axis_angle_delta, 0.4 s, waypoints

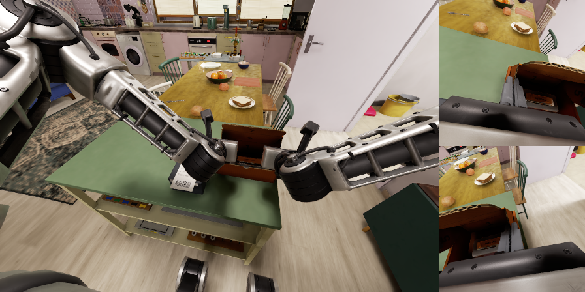R 464 -100 113, 85 -3 -53, -5 -100 -2, 2. L 469 77 114, 85 -1 -53, 0 -100 2, 2. Base. Camera 121 16 430, 72 14 -68, 19 -98 0

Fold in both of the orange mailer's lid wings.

right position: 0.0 0.0 0.1; rotation: 0.28 0.95 0.11 0.2; gripper: 2.5
left position: 0.0 0.0 -0.1; rotation: 0.41 0.91 0.10 0.2; gripper: 0.3
base: 0.0 0.0 0.0
